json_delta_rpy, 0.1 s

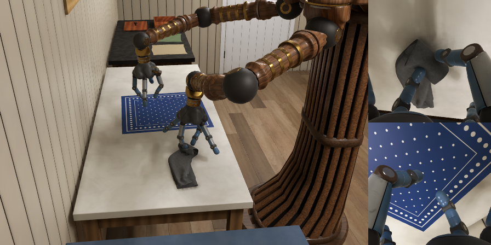R 765 -153 917, -9 0 -100, 100 -4 -9, 40, tips 0 -29 179, 146 0 157, 0 30 179, -146 0 157. L 567 195 842, 10 13 -99, -64 -75 -16, 31, tips 0 26 178, 145 0 159, 0 -24 178, -145 0 159. Base. Camera 588 1584 1689, 0 -88 -47, -100 0 0

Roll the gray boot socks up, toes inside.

{"right": {"grip": 0.21}, "left": {"position": {"x": 0.5, "y": 0.2, "z": -8.5}, "rotation": {"roll": -0.4, "pitch": -0.3, "yaw": 0.1}, "thumb": {"thumb_x": 0.0, "thumb_y": 0.9, "thumb_z": 0.8}, "index": {"index_x": 0.9, "index_y": 0.0, "index_z": -1.0}, "middle": {"middle_x": 0.0, "middle_y": -2.4, "middle_z": 1.5}, "ring": {"ring_x": -1.5, "ring_y": 0.0, "ring_z": -1.5}}}
